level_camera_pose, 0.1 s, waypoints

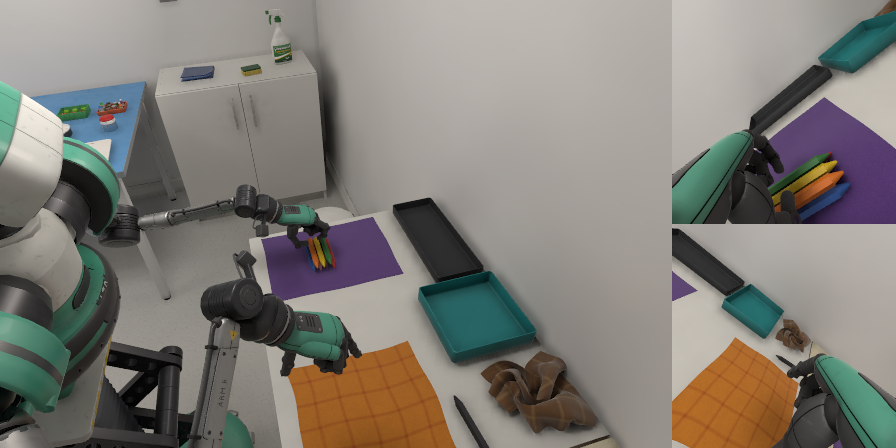R -54 598 397, 0 100 0, 97 0 24, 72, tips 15 -12 123, 15 105 124, 6 44 75, -10 40 67, -22 38 63. L -99 751 861, 25 97 7, -94 26 -23, 12, tips 18 -28 107, 17 -66 108, 6 -44 74, -10 -40 66, -21 -39 60. Base. Camera 802, -3 63 78, 100 5 0
R486650349500600500597500524072t500500500i500500500m500500500r500500500l500500500 L475688465525597507406526477012t500500500i500500500m500500500r500500500l500500500 B500500500

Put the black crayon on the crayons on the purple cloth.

R492653349500600500597500524059t500511501i500489501r500500499l500501497 L473684469524597507406525477011i501500500
